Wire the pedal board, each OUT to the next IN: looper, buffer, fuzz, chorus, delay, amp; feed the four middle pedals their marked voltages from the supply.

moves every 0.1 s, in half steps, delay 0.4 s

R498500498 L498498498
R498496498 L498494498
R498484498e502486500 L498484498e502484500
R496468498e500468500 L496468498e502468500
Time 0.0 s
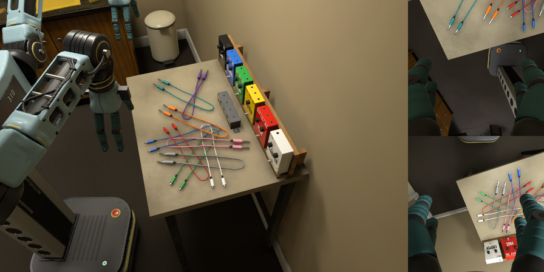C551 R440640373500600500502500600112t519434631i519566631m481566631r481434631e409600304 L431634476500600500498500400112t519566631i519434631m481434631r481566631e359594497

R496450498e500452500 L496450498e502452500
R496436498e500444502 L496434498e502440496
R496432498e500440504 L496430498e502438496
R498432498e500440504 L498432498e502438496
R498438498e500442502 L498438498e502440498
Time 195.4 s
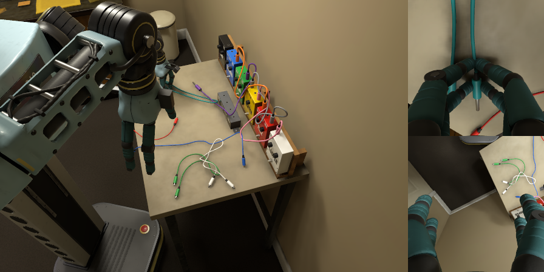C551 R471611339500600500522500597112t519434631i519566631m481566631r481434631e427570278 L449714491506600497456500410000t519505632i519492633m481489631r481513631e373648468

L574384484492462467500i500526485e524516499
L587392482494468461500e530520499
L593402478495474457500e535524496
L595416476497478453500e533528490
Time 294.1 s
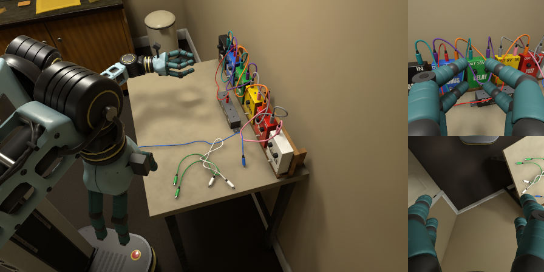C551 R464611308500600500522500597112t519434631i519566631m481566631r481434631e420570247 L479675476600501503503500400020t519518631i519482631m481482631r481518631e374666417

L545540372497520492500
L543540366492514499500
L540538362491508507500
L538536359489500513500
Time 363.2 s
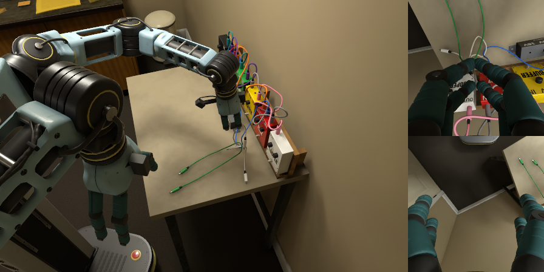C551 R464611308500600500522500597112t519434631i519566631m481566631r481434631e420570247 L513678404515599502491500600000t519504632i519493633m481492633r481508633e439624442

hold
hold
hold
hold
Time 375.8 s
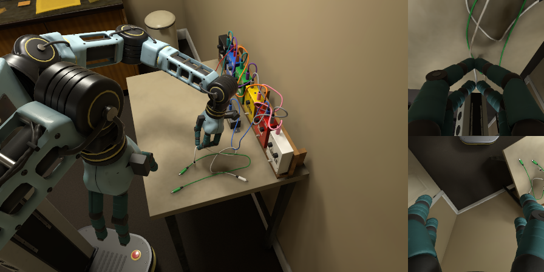C551 R464611308500600500522500597112t519434631i519566631m481566631r481434631e420570247 L491696399473596489536500407000t519504632i519493633m481492633r481508633e439629440

hold
hold
hold
hold
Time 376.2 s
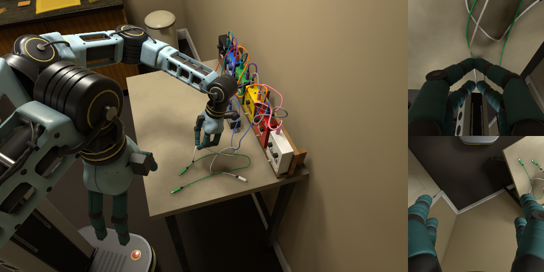C551 R464611308500600500522500597112t519434631i519566631m481566631r481434631e420570247 L491696399473596489536500407000t519504632i519493633m481492633r481508633e439629440

hold
hold
hold
hold
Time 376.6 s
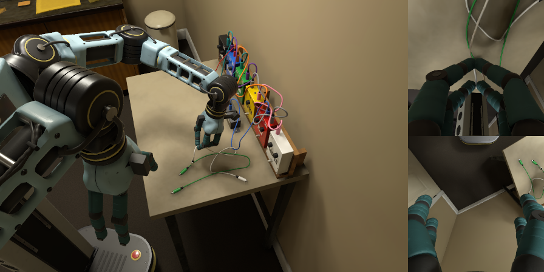C551 R464611308500600500522500597112t519434631i519566631m481566631r481434631e420570247 L491696399473596489536500407000t519504632i519493633m481492633r481508633e439629440

hold
hold
hold
hold
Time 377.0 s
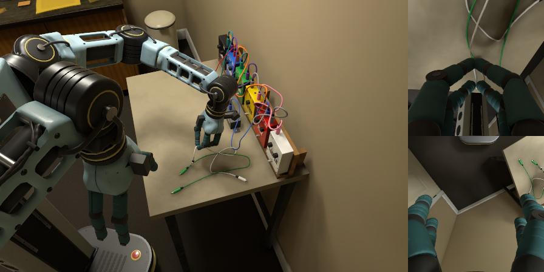C551 R464611308500600500522500597112t519434631i519566631m481566631r481434631e420570247 L491696399473596489536500407000t519504632i519493633m481492633r481508633e439629440

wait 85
L495492491
L492486483500498500500
L485484468500494500500
L481490458500488500500
L477502453500484498500
L480514460503482494500
L499518472508482485500
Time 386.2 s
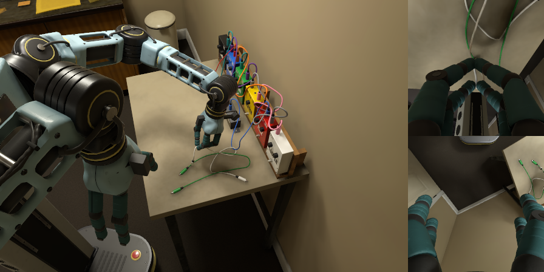C551 R464611308500600500522500597112t519434631i519566631m481566631r481434631e420570247 L491695398473596489537500407000t519504632i519493633m481492633r481508633e439629440

L519520488513484475500
L540526504518488466500
L548536517520492462500
L548548521523496458500
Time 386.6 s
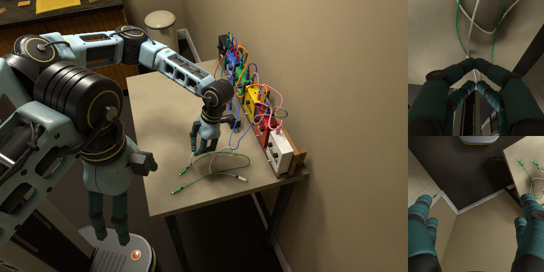C551 R464611308500600500522500597112t519434631i519566631m481566631r481434631e420570247 L488696391475596488544500410000t519504632i519493633m481492633r481508633e439630440

L540554523523498458500
L528556517523500460500
L517552510520502464500
L508542505517502470500
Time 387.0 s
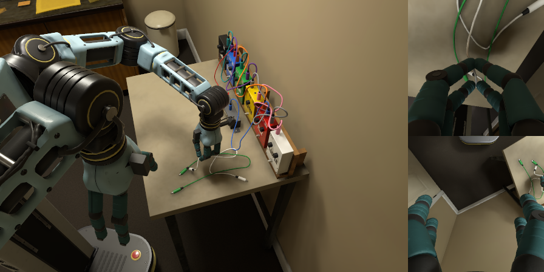C551 R464611308500600500522500597112t519434631i519566631m481566631r481434631e420570247 L494701392493600496550500414000t519504632i519493633m481492633r481508633e439631440

L502530500513502475500
L498518498
L498508498
hold
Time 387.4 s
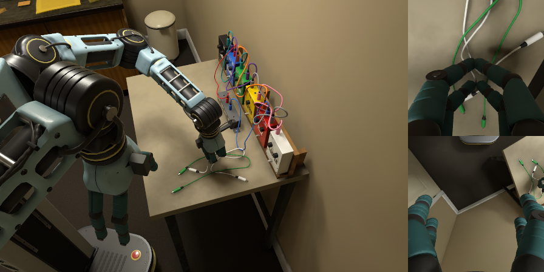C551 R464611308500600500522500597112t519434631i519566631m481566631r481434631e420570247 L500709395513599508551500414000t519504632i519493633m481492633r481508633e437633440

hold
hold
hold
hold
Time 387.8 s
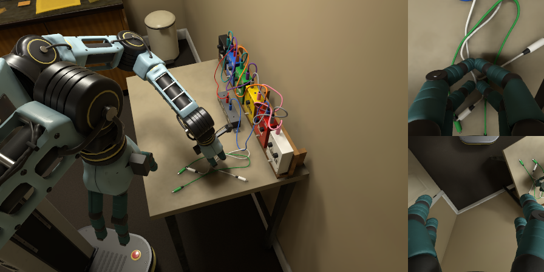C551 R464611308500600500522500597112t519434631i519566631m481566631r481434631e420570247 L500712395521597512550500413000t519504632i519493633m481492633r481508633e437634440

hold
hold
hold
hold
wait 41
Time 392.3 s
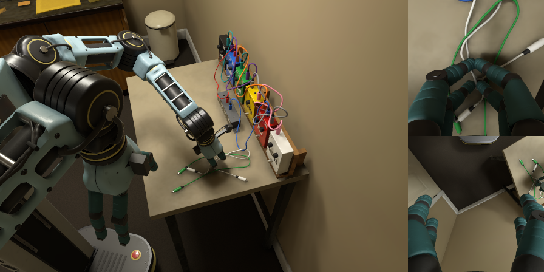C551 R464611308500600500522500597112t519434631i519566631m481566631r481434631e420570247 L500712395521597512550500413000t519504632i519493633m481492633r481508633e437634440

hold
hold
hold
hold
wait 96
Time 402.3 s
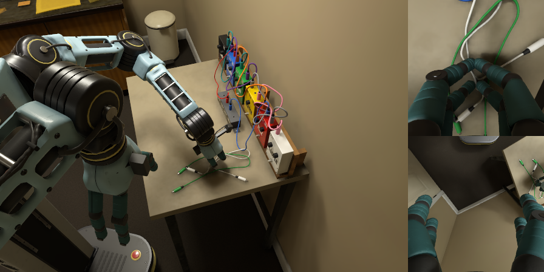C551 R464611308500600500522500597112t519434631i519566631m481566631r481434631e420570247 L500712395521597512550500413000t519504632i519493633m481492633r481508633e437634440

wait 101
L504502504
L509506509
L515512514
L516514516
L513512511t500495496i500511494m500513493r500487493
Lt500506498i500499497m500500496r500500496
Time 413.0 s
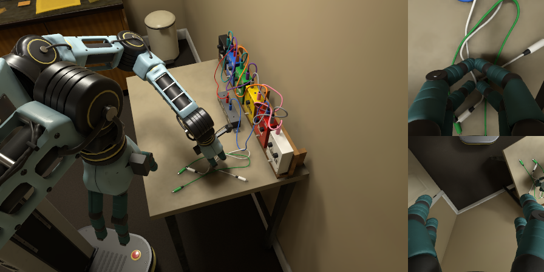C551 R464611308500600500522500597112t519434631i519566631m481566631r481434631e420570247 L501713396521597512550500413000t519504632i519493633m481492633r481508633e437634440

Lt500513499i500490498m500491498r500509498
Lt500512500i500489499m500490498r500510498
L498498500m500490500r500510500
Lm500495500r500505500
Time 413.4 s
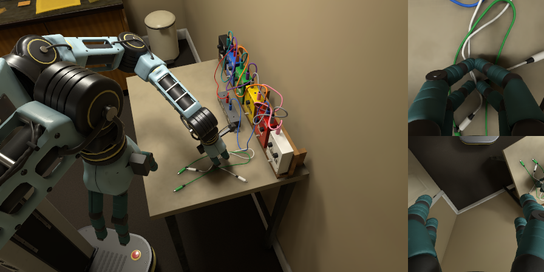C551 R464611308500600500522500597112t519434631i519566631m481566631r481434631e420570247 L503715398521597512550500413000t519506631i519493632m481491633r481508632e437635439

hold
L498496500
L496486498
L496474498498500504500
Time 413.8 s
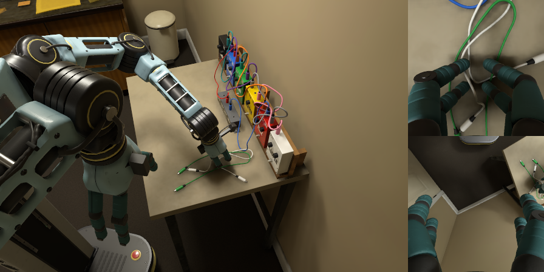C551 R464611308500600500522500597112t519434631i519566631m481566631r481434631e420570247 L503715398521597512550500413018t519517631i519483631m481482631r481518631e437635439

L491454495495500508500
L485440490492502513500
L474436479492502515500
L467442472492504515500
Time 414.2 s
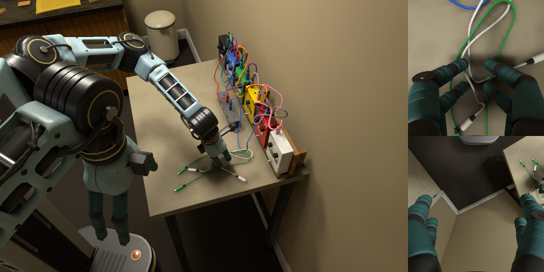C551 R464611308500600500522500597112t519434631i519566631m481566631r481434631e420570247 L503714398521597512550500413019t519518631i519482631m481481631r481518631e437634439

L472460477495502511500
hold
hold
hold
